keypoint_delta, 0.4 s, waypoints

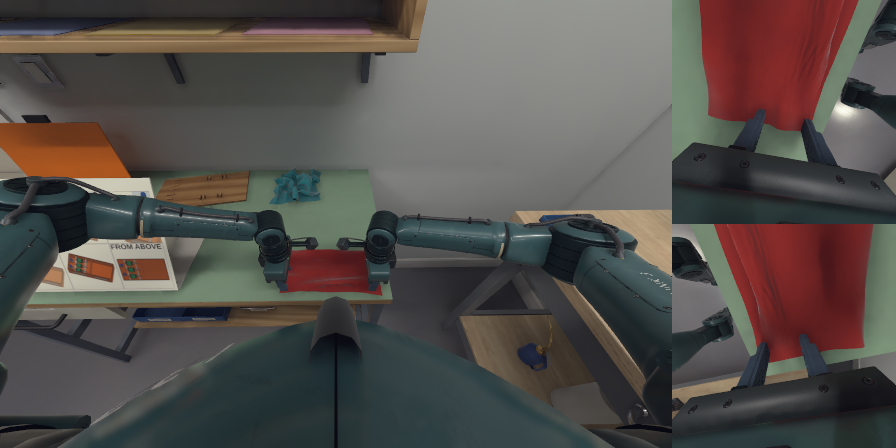R 99 562 303, 0 100 -1, 1 1 100, 43. L -141 561 307, -1 100 1, 0 1 -100, 51. Base. Head 0 48. Camera 577, 0 74 67, 100 0 0

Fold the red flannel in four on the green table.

R502501496500499494500501503 L500500500 B500500500 E500500
